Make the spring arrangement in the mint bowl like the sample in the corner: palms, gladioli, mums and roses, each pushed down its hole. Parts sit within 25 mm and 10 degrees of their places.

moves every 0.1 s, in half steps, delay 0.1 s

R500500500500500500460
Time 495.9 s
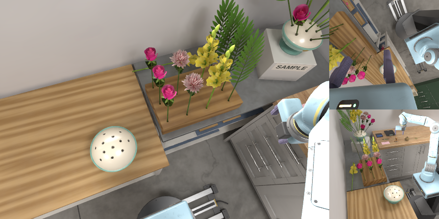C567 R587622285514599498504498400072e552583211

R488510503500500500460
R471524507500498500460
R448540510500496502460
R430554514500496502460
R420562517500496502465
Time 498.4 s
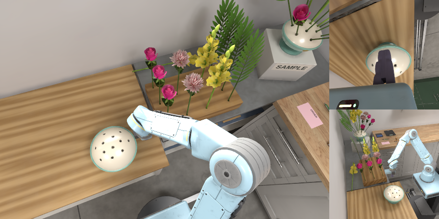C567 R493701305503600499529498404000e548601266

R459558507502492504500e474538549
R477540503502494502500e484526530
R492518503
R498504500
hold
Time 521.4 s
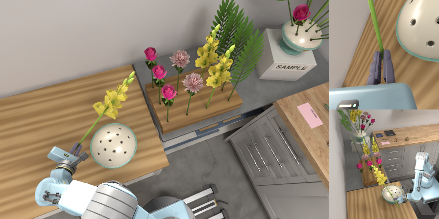C567 R429704290513548587578549461006e480621240

R542530412504522515500
R545546425502522520500e485508494
R546560431499522524500
R545574441497522528500
R540582448495520530500
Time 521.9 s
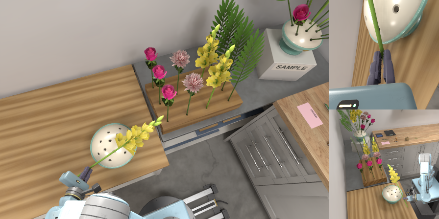C567 R441717270520550584557564449006e475623238

R535588460490518531500
R528590469489516529500
R516582480492510521500
R509568489495504511500e466548534
R505550494497502506500
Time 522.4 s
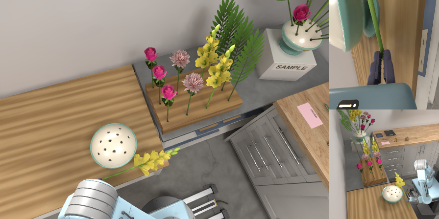C567 R448739262517560578536570438006e466635246

R502532500
R498516500
hold
hold
R500504500498500498510
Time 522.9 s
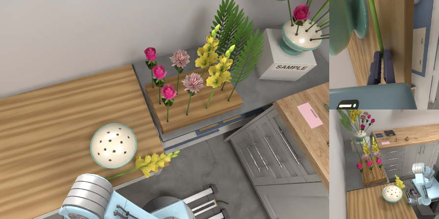C567 R448743262517560578534571438006e463638248

R500504500498500498507
hold
R500500500
R500498500500500500509
R500494498
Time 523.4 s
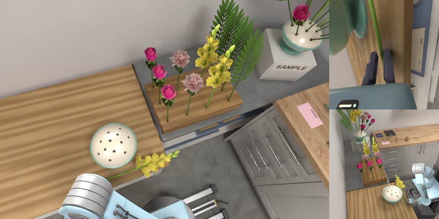C567 R448743262517560578535570438013e463638248

R502484496500500500518
R502470496
R499452492500498500510
R493438487
R493446487500500500500
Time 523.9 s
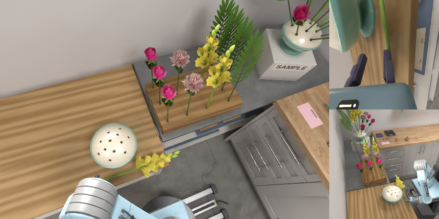C567 R448733260516560578535570438041e469630244

R497472494
hold
R500500500
hold
R503496492
R508488479
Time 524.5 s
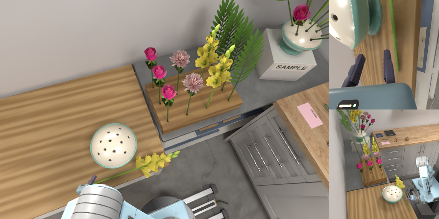C567 R447729259517561578535570438041e472627241

R515476461
R520466446
R523462438e524472465
R525462436e524472465
R522468446
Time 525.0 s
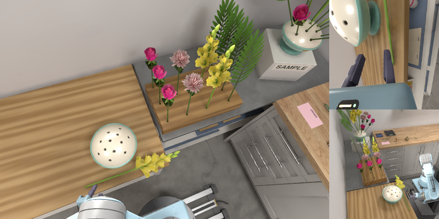C567 R452722246516560578535570438041e477620232

R517474458
R509484473
hold
hold
hold
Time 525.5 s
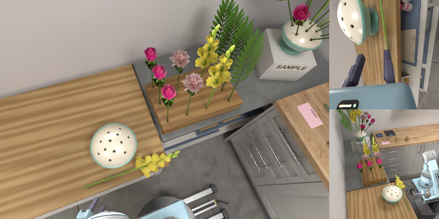C567 R455717238517560578535570438041e480617228

R500500500
hold
B500494500
B500484500
B500471500
B500460500
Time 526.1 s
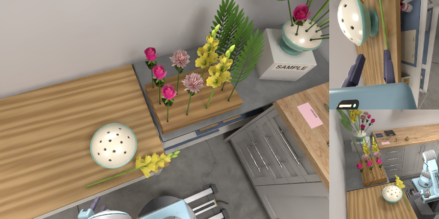C567 R459717240517560578535570438041e486617231

B499452500
B499445500
B500440500
B500437500
B499437499
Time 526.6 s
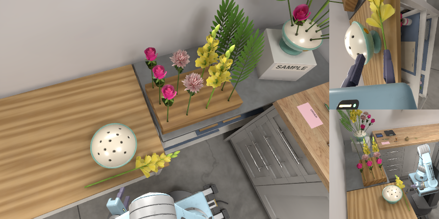C567 R486717251517561578535570438041e514617242

B499438499
B500443500
B500449500
B500457500
B500467500
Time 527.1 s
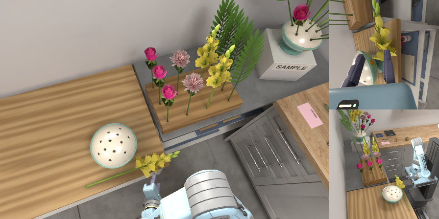C567 R513717261517561578535570438041e537617251

B500478500
B500490500
hold
hold
hold
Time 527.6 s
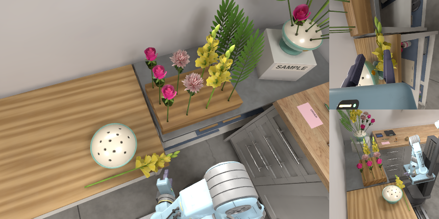C567 R523717265517560578535570438041e547617255

hold
R505490511499494494500
R513480526495488487500
R527464547492484485500
R537450565490482485500
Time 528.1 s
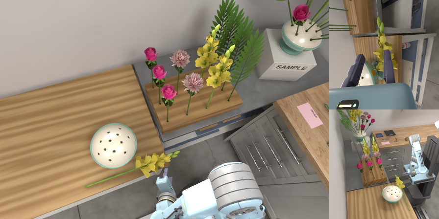C567 R523715268516561578541567439041e551615254

R544446574488480484500
R548448574485480486500
R550452576483480490500
R554456577485478492500
R556462577487476492500
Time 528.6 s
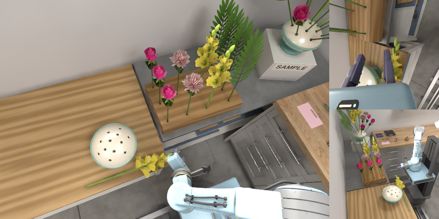C567 R537700289510570571561551440041e585604235

R560466575487476494500
R564472576489474495500
R566478576491474495500
R566486572493474495500
R565492568496474496500
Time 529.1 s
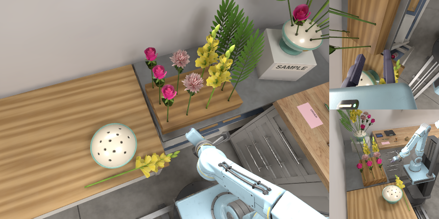C567 R553693310499577564577541451041e593603226

R560498559498478496500
R554502553500480496500
R551506546502482496500
R541506533504486496500
R524504519504492496500
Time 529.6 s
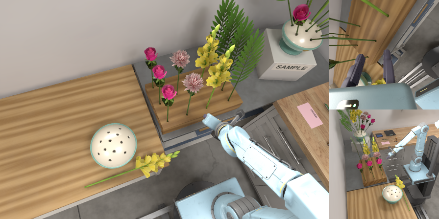C567 R569693324489578562586539466041e595603232

R515502512502496496500
R515502512502496496500
R515504512502496498500
R513504510502496498500
R513504510502496498500
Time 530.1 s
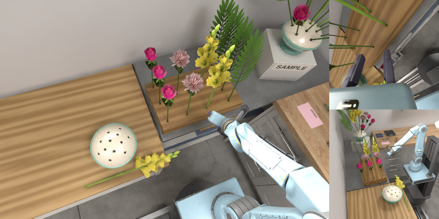C567 R573694328488576564588538471041e595603235

R513504512502496498500
R515504512502496498500
R513504512502496498500
R513504512502496498500
R522508519504492496500
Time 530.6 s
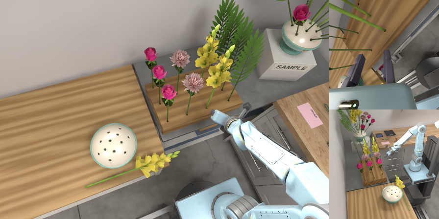C567 R576696331488575565590536475041e594603238

R546518536513486489500
R565526550520484484500e458508564
R568530552526486483500
R568530552533484478500
R568530552535488474500
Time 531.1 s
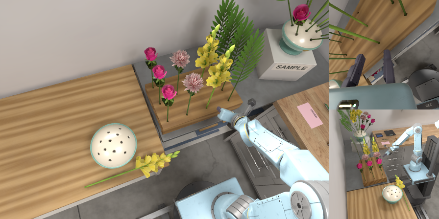C567 R588701341487566574595530491041e584606254

R553526542531492475500
R542522535529494477500
R538522535529496477500
R533520532529498477500
R525518527525498477500
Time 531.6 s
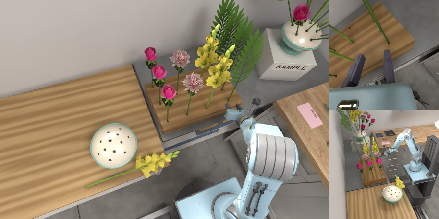C567 R602708352494545589600508502041e571618280

R515514524518498480500
R506508517512498485500
R501504508
R500500502502500498500
hold
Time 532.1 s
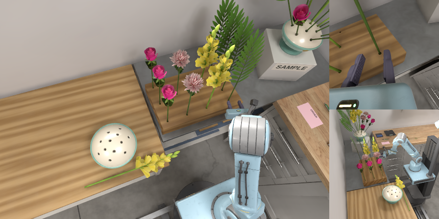C567 R605711356498534594600494504041e568624288

hold
hold
R495510522
R491520545
R487526561
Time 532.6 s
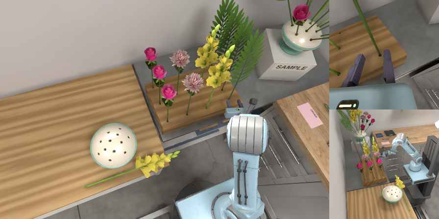C567 R604713361499534594600494504041e566627292

R485526561500498502500
R480522550
R480514532
R486506513
R496502504
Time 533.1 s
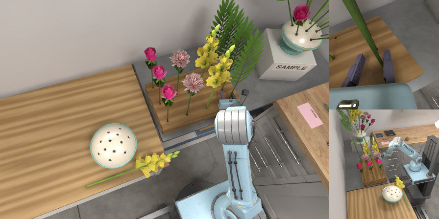C567 R600718372498534594600495504041e561634298

hold
R500498500500500500466
R500500500
hold
hold
hold
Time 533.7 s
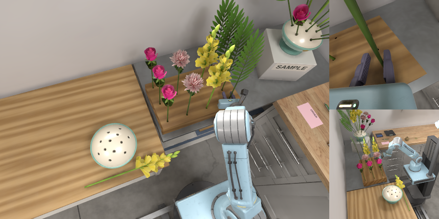C567 R600717372498534594600495504016e561634298

hold
hold
hold
R500476502
R499450506
R497428510
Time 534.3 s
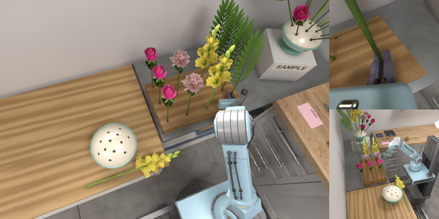C567 R600714372498534594600495504005e562630294

R495424511
R494434501500498504500
R493450491499496510500
R486456468500492516500
R474456447501488522500
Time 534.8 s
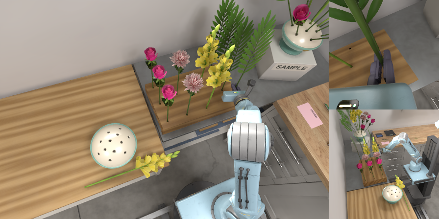C567 R598697372494534594600500507005e568618279

R462454429501486524500
R450452424499484524500
R439452420499482522500
R432456426498480518500
R425460431498480514500
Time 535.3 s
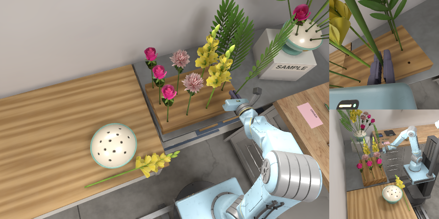C567 R585685353474531591596521521005e584606253

R421460435499480512500
R414464442497480508500
R409466447497478506500
R405470453498480504500
R400474456498480502500
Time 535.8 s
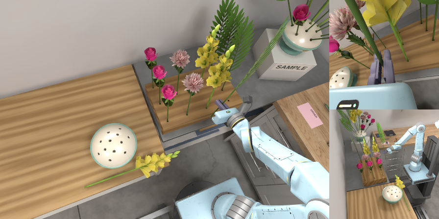C567 R563675337454530584588529538005e600603235

R396478462496480500500
R397482468496482500500
R396486474496484500500
R392490477496484500500
R391496483494484497500
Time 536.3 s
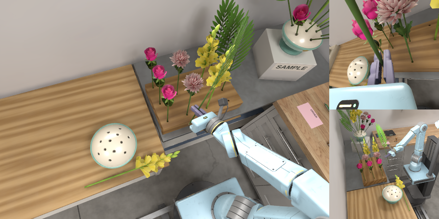C567 R535670327441533574581530550005e597603235

R393500488494486497500
R394506492492488499500
R394510494490490501500
R394516498490494501500
R395522502488496501500
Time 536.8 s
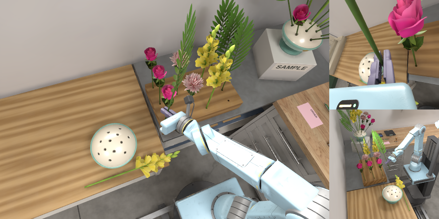C567 R506671325434539565575534557005e581604243

R397530506484498502500
R400536509481502504500
R408542512477506505500
R416546512477506507500
R438542515479506508500
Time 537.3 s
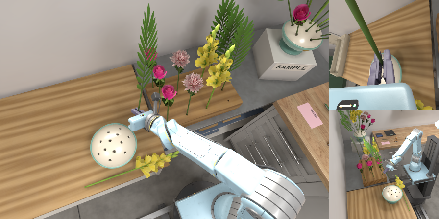C567 R479680327434548558575545548005e560611253

R460534514483504508500
R483518508491502505500
R496506504
hold
hold
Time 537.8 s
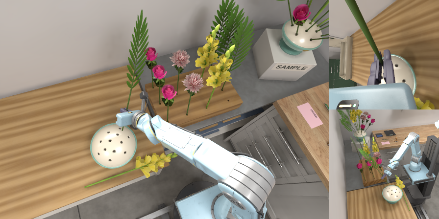C567 R471686329433550555574553541005e556614257

hold
R495510507500498502500
R490522517502496504500
R487530525502496504500
R487532527504494504500
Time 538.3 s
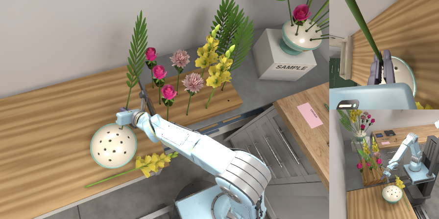C567 R469690332431549554572554543005e554616262

R487532527503494506500
R489532525501494506500
R490526513502496504500
R491522505502498502500
R493518495
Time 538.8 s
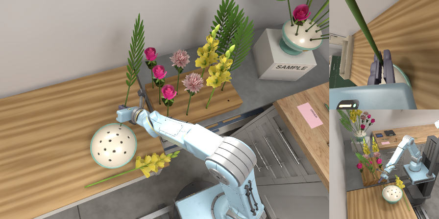C567 R467697337427545552568556547005e551621270

R497514494
R497512490
R495516487
R492522481
R493528477
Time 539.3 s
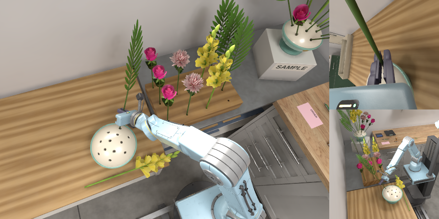C567 R465702334427545552568556547005e547623270

R493534477496500502500
R492536479492500503500
R494532483489500505500
R496524485489500505500
R499514494492500503500
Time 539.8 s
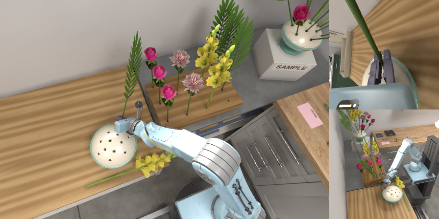C567 R463711329426546549566562543005e543626271

hold
hold
R498502498500498498507
R500502500500498498516
R504504504
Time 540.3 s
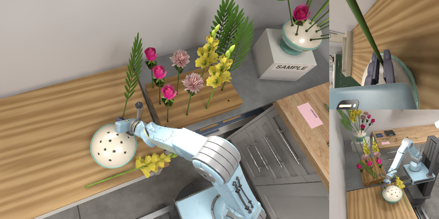C567 R463711328425547547566562543021e544626272

R507506507500500500510
R509508507
R511510507500500500513
R509510505
R507508505
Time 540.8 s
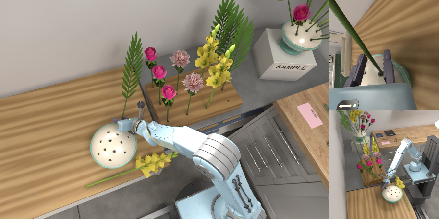C567 R465714330425547547566562542041e544626274

hold
hold
hold
R519488488
R541476475502500500500
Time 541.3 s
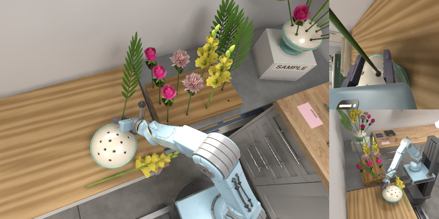C567 R467714330425547547566562543041e545626274

R560462465513502493500
R571458462522504484500
R583454461527502479500
R594454469527502477500
R599456479525502477500
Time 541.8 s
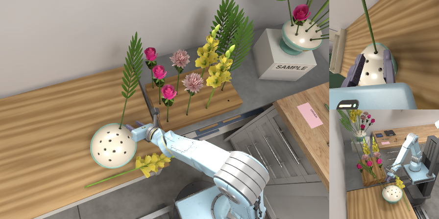C567 R488702320432546557574544552041e557613256

R602458486521502478500
R607462496518502482500
R606468506514502485500
R609474517512502487500
R606478522509502491500
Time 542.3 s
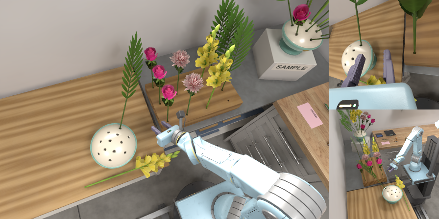C567 R516693320440547565579523556041e578605246

R605484530509502495500
R604490538506502497500
R602496544506502497500
R599502548506504499500
R597508553504504500500
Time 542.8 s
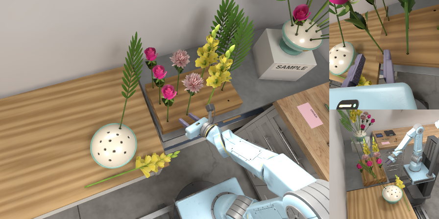C567 R544690330443544570581517556041e587604246

R594512557504504502500
R594514559506504503500
R592520559506504503500
R589524563508506503500
R587528564508506501500
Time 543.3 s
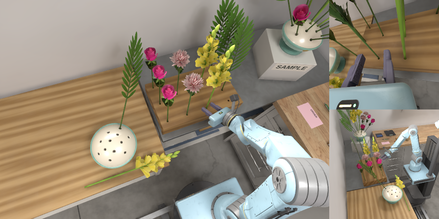C567 R569695346445538574583516553041e584609263

R585532566510508501500
R581534566510508501500
R579540565512508499500
R579542565512510497500
R573544565515510496500e518560589
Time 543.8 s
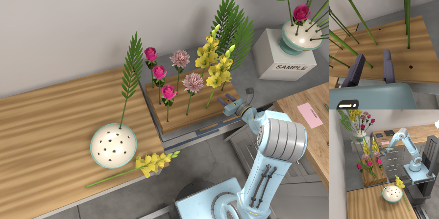C567 R592705364451531581587511549041e587621289

R565544562517510494500
R547538550515510494500
R526526535511508493500
R510514519507506495500
hold
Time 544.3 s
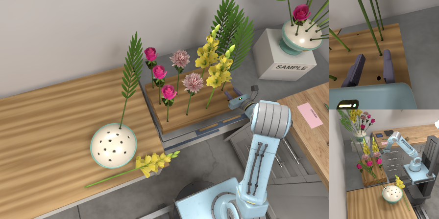C567 R602713376458524588590501543041e589632304

hold
hold
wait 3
R498498500
hold
hold
